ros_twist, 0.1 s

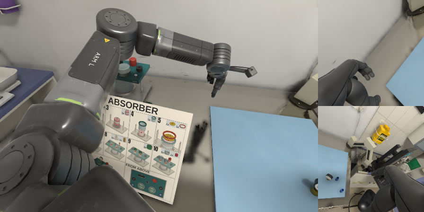R 366 -389 482, 0 0 -100, 100 0 0, 96, tips 15 -12 123, 21 106 124, 4 106 125, -13 107 122, -28 104 102. L 603 204 128, 0 0 -100, -98 -20 0, 45, tips 15 -16 124, 24 -77 125, 6 -77 125, -10 -40 66, -21 -39 60. Base. Head 41 45. Camera 55 51 550, 53 47 -71, 66 -75 0

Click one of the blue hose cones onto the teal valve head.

right_twist: {linear: {x: -0.002, y: 0.005, z: 0.002}, angular: {x: 0.00, y: 0.00, z: 0.00}}
right_gripper: {position: 0.096}
right_thumb: {thumb_x: 0.000, thumb_y: 0.000, thumb_z: 0.000}
right_index: {index_x: 0.000, index_y: 0.000, index_z: 0.000}
right_middle: {middle_x: 0.000, middle_y: 0.000, middle_z: 0.000}
right_ring: {ring_x: 0.000, ring_y: 0.000, ring_z: 0.000}
right_little: {little_x: 0.000, little_y: 0.000, little_z: 0.000}
left_twist: {linear: {x: 0.001, y: 0.004, z: -0.007}, angular: {x: 0.00, y: 0.00, z: 0.00}}
left_gripper: {position: 0.045}
left_thumb: {thumb_x: 0.000, thumb_y: 0.000, thumb_z: 0.000}
left_index: {index_x: 0.000, index_y: 0.000, index_z: 0.000}
left_middle: {middle_x: 0.000, middle_y: 0.000, middle_z: 0.000}
left_ring: {ring_x: 0.000, ring_y: 0.000, ring_z: 0.000}
left_little: {little_x: 0.000, little_y: 0.000, little_z: 0.000}
cmd_vel: {linear: {x: 0.000, y: 0.000}, angular: {z: 0.00}}
head: {pan: 0.00, tilt: 0.00}
